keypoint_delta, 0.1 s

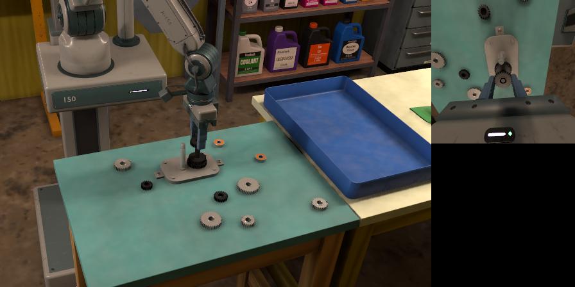R 7 783 1110, 1 100 0, -39 0 92, 36. Base. Camera 1676, 4 58 81, 100 -7 0

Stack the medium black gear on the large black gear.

R500511500486500533514500467 B500500500
